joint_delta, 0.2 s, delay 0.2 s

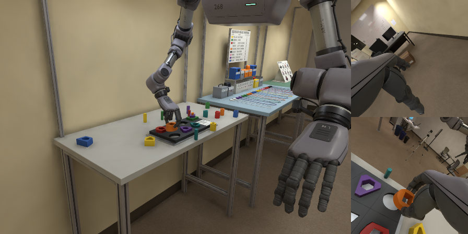R joints -54 34 117 66 -54 -94, 58 -296 944, 0 0 -100, 7 100 0, 44, tips 14 18 124, 23 77 125, 5 77 125, -12 43 56, -28 40 50. L joints -3 20 105 22 -58 -7, 492 357 1074, 12 3 -99, -98 18 -11, 96, tips 15 12 123, 26 -105 124, 5 -106 125, -16 -106 122, -40 -102 103. Torso joints 726. Base. Camera 940 411 1340, -75 -58 -31, -62 79 2

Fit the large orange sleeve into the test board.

R512458446497485424485t504534490i499482496m500482495r500500500l500500500 L500499500499500500500 B500500500
